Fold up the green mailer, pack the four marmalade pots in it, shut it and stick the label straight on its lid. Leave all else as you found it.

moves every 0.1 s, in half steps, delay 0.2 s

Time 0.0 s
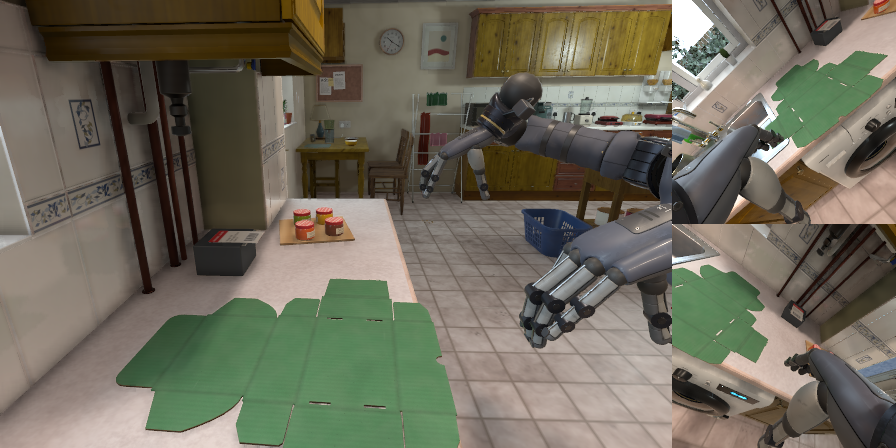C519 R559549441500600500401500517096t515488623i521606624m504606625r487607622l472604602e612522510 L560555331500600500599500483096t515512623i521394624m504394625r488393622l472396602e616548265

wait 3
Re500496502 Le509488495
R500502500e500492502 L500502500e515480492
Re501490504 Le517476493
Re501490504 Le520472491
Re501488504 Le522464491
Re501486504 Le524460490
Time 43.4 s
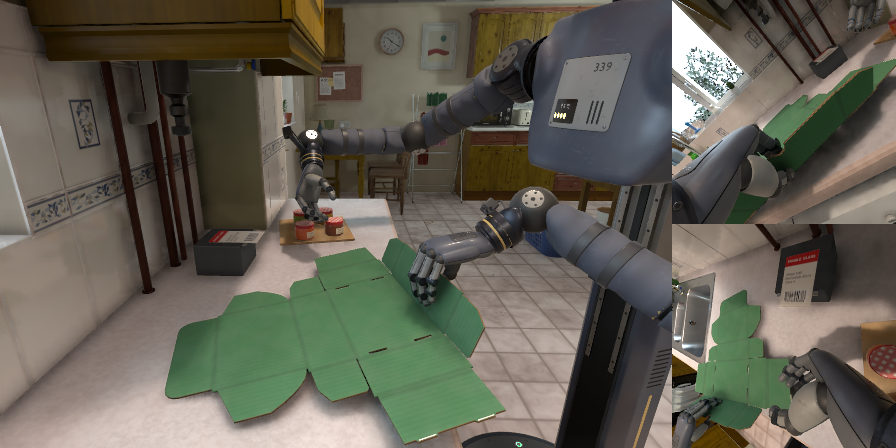C519 R489562470558526423443580483036t515522624i521572625m504573625r488573622l472575609e554530529 L534578396468595497595532500000t516459623i521445625m504449625r488452622l473449609e616565333

R478502501508516474500 L496432492521510491500
R478502501508516474500 L496434492521510491500
R478502501508516474500 L497436490521510491500e463482478
R478500501508516474500 L498454492514508493500i498516493r500501499e473484480
R478500501510514475500 L500480496
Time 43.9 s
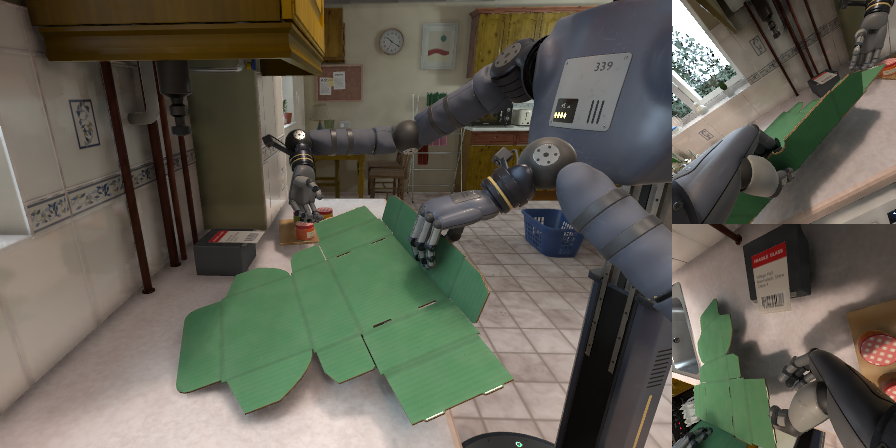C519 R483563469551518416463593497036t515522624i521573625m504573625r488573622l472575609e547529524 L534560395477596518597524496000t516459623i521444625m503450625r488453621l473449609e608562328

R478500499508514474500 L500496500
R478502499508516474500 L500500502502500500500
R485506479508514472500
R493510449508510470500 Lt502474487
R498514430506506468500
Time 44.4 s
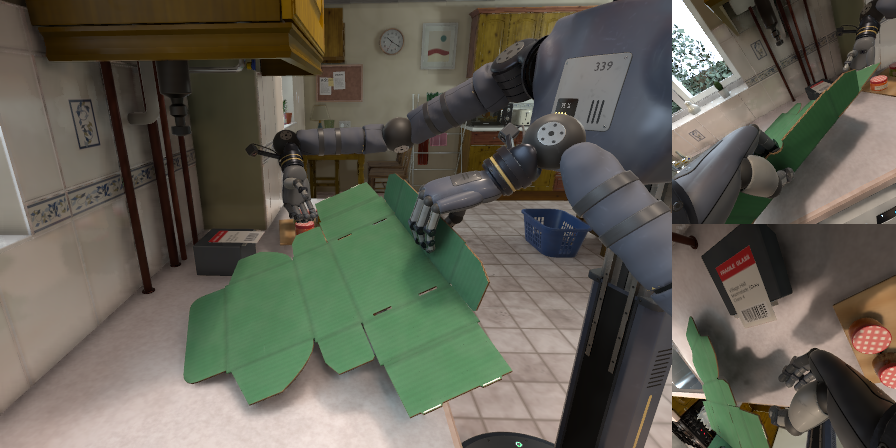C519 R476563469542512410488599508036t515522624i521573625m504573625r488573622l472575609e539527516 L534555394480595523597522495000t515458623i518445624m503450625r488453620l473449609e607561327

R500516426506506468500
R500516426508506468500
R500514430506506468500
R501510450503506478500 Lt501474487m502510494
hold
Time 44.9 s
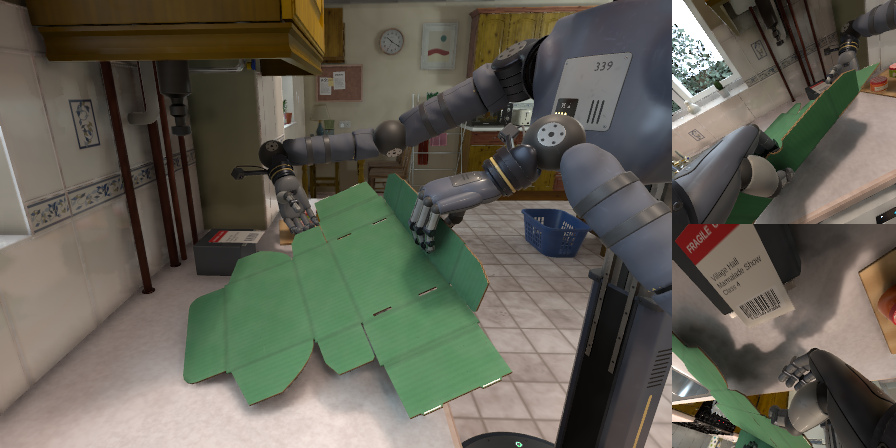C519 R476567450539506408518597514036t515522624i521573625m504573625r488573622l472575609e531528500 L534555394480595523597522495000t515458623i518445624m503450625r488453620l473449609e607561327

R500500498 L502500500
R500500502500500500500
hold
hold
R499498480502496498500 Lt499474487m498510495
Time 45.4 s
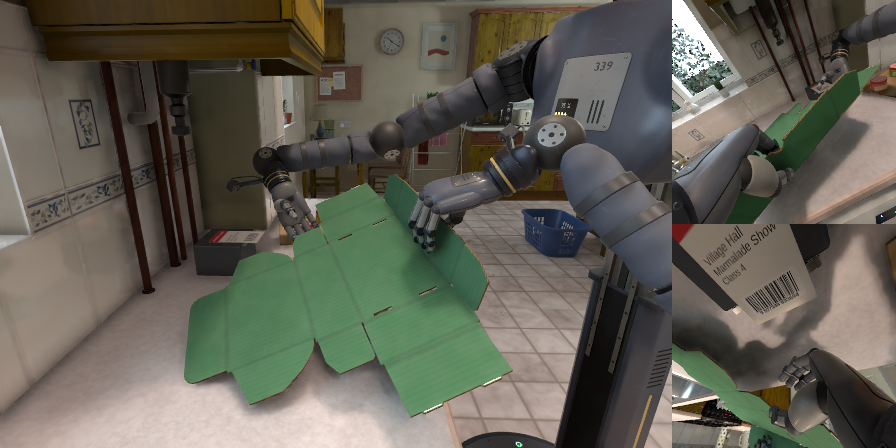C519 R476568446537504407525596515036t515522624i521573625m504573625r488573622l472575609e531528498 L534555394480595523597522495000t516459623i518445624m506449625r488454620l473449609e607561327

R497496454502492494500
R500500438502490494500
R506506436 Li502517493r501502500
R512510439
R515512445500500500500
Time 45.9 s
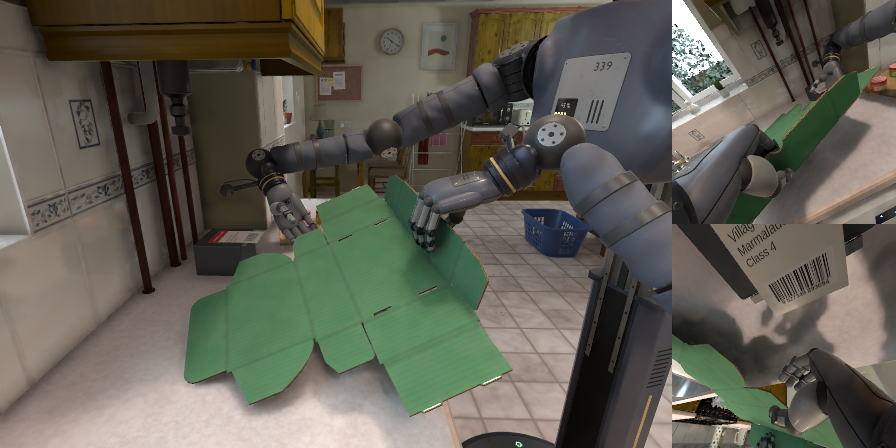C519 R476568436542504409528594517036t515522624i521573625m504573625r488573622l472575609e527526488 L534555394480595523597522495000t514458623i518445625m502450625r488453620l473449609e607561327

R517514451
R515512453t500501500i500499500m500498500r500498500l500498500e503510488
R511510457t500504500i500496500m500495500r500495500l500494500e501506488
R510508461m500495500r500495500
R508506472t500504500i500496500m500495500r500495500l500495500
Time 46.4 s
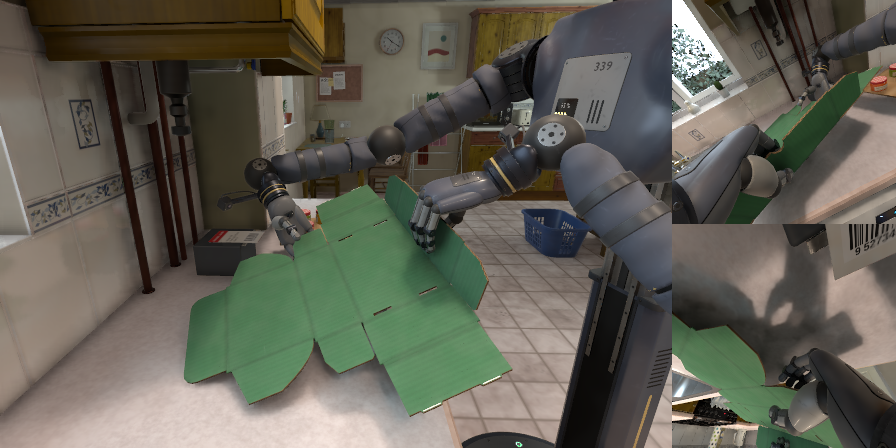C519 R480571421543504410528594518035t515522624i521572625m504571625r488572622l472574609e528530484 L534555394480595523597522495000t515459623i519445625m502450625r488454621l473449609e607561327

R503502488t500503500i500496500m500495500r500495500l500495500
Rt500503500i500496500m500495500r500495500l500495500 Lt500475488r500502499
Rt500503500i500496500m500495500r500495500l500495500
Rt500504500i500495500m500495500r500495500l500495500
Rt500504500i500495500m500495500r500495500l500495500
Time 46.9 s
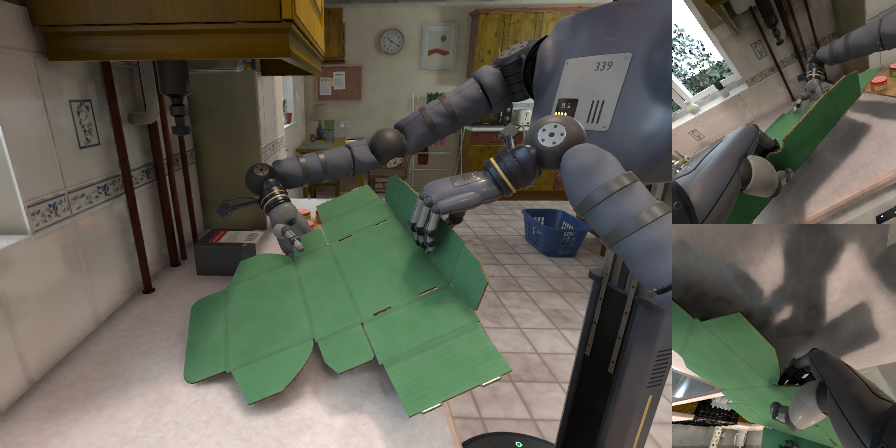C519 R481572416542504410528594518022t515528624i521565625m504563626r488564622l472565609e529531482 L534555394480595523597522495000t514459623i519445625m502450625r488454621l473449609e607561327

Rt500504500i500495500m500494500r500495500l500495500
Rt500504500i500495500m500494500r500495500l501495500
Rt500504500i500495500m500494500r500495500l501495500
Rt500504500i500495500m500495499r500495500l500495500
Rt499504500i500495500r500496500l500496500
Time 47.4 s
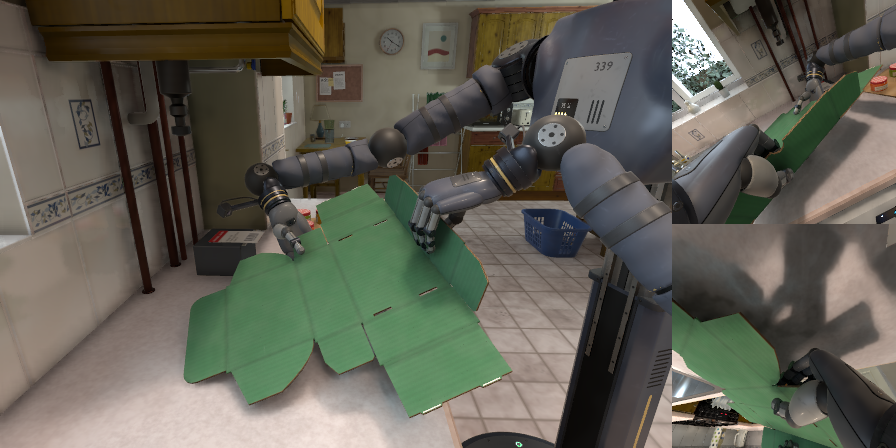C519 R481572416542504410528594518008t516534624i521558625m504555626r488556622l472557609e529531482 L534555394480595523597522495000t514459623i519445625m502450625r488454621l473449609e607561327

Rt499504500i500495500m500499500
R500496498495498510500t500502500m500499500r500498500l500498500 L500504500498500500500
R496494496491494523500t501513495i500493497m500495498r500496500l500496500 L500508502496500500500t499475488i501517492r500501499
R494492494488492533500t503524490i499488494m501492496 L500512504496502500500
R496492494486492535500t504530485i499484492m501491495 L500516504496502500500t498475488i499516493m503509495
